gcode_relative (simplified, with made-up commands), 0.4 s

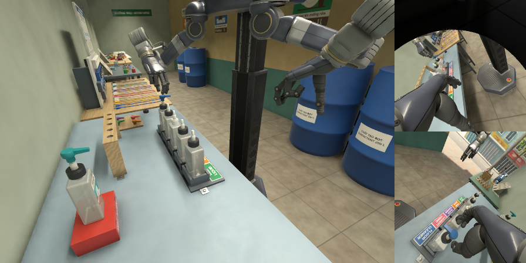R 398 -70 1017, 0 0 -100, 2 100 0, 40, tips 15 19 124, 23 74 125, 6 74 125, -10 41 64, -21 39 59. L 242 450 1036, -1 0 -100, 0 100 0, 94, tips 15 8 124, 24 -101 125, 6 -101 125, -10 -40 66, -21 -39 60. Base. Camera 759 663 1222, -53 -71 -46, -79 62 -5

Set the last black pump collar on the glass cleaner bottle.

T1 G91 G1 X-6.3 Y-46.1 Z-5.0 A-0.1 B0.1 C-3.9 S41.5
T1 M100 (thumb) -0.1 -1.1 0.3
T1 M100 (middle) 0.0 1.6 0.1
T1 M100 (ring) 0.0 -1.1 1.5
T2 G91 G1 X0.0 Y0.0 Z0.0 A0.0 B0.0 C0.0 S93.8
